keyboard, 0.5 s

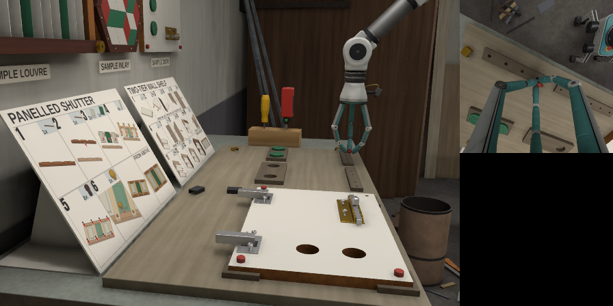R 365 293 1291, 0 100 3, -24 3 -97, 7, tips 0 -3 199, 12 5 199, -12 5 199. Base. Camera 360, 0 23 97, 100 -1 0

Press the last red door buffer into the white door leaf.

> f1 w2 i14 l4 x7
